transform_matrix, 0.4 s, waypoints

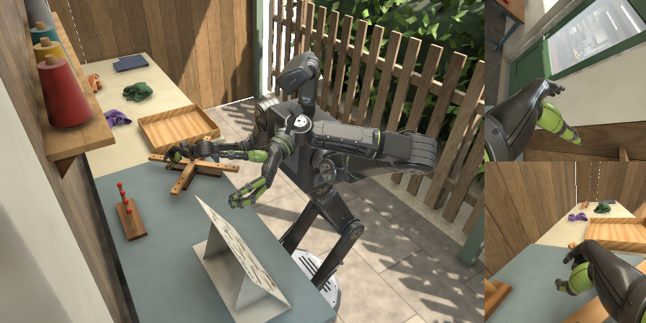R 442 -476 124, 71 -12 -69, 0 -98 17, 23, tips 15 20 124, 16 73 125, 6 43 74, -10 40 66, -21 39 60. L 486 334 649, 97 -26 -2, -24 -91 33, 96, tips 15 12 123, 21 -106 124, 4 -106 125, -13 -107 122, -28 -104 102. Base. Camera 735 892 1151, -36 -71 -60, -88 47 -2
right matrix: 0.705 0.005 0.709 0.442 0.127 -0.985 -0.120 -0.476 0.698 0.174 -0.695 0.124; gripper: 0.023; thumb: 0.015 0.020 0.124; index: 0.016 0.073 0.125; middle: 0.006 0.043 0.074; ring: -0.010 0.040 0.066; little: -0.021 0.039 0.060
left matrix: 0.104 -0.240 0.965 0.486 0.309 -0.915 -0.261 0.334 0.945 0.325 -0.021 0.649; gripper: 0.096; thumb: 0.015 0.012 0.123; index: 0.021 -0.106 0.124; middle: 0.004 -0.106 0.125; ring: -0.013 -0.107 0.122; little: -0.028 -0.104 0.102
base: 0.000 0.000 0.000

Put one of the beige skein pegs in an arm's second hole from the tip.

right matrix: 0.620 0.154 0.769 0.530 0.153 -0.985 0.073 -0.457 0.769 0.072 -0.635 0.098; gripper: 0.016; thumb: 0.015 0.027 0.123; index: 0.016 0.066 0.124; middle: 0.006 0.043 0.073; ring: -0.010 0.040 0.065; little: -0.021 0.039 0.058
left matrix: 0.104 -0.240 0.965 0.486 0.308 -0.915 -0.261 0.334 0.945 0.325 -0.021 0.648
